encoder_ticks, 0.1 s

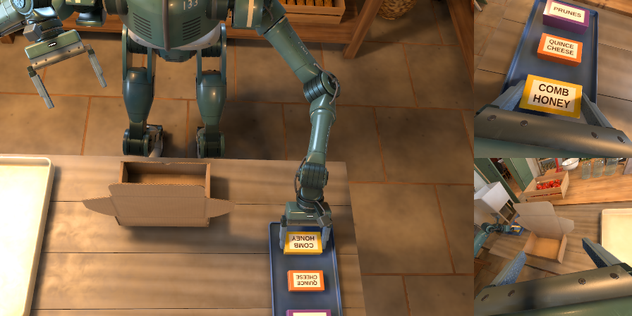R joints 79 59 -32 134 -97 88 48, 406 -177 336, 71 40 -58, 42 -90 -10, 110. L joints 51 45 -40 75 -132 65 17, 653 378 24, 60 1 -80, 0 -100 -1, 100. Torso joints 305. Base. Camera 958 92 1176, -43 9 -90, 1 100 9
2949,2722,1686,3576,943,3053,2591,110,2628,2556,1590,2898,547,2788,2236,100,305,0,0,2048

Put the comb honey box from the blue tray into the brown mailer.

2949,2722,1687,3576,943,3053,2591,110,2627,2557,1590,2899,547,2786,2236,95,305,0,0,2048
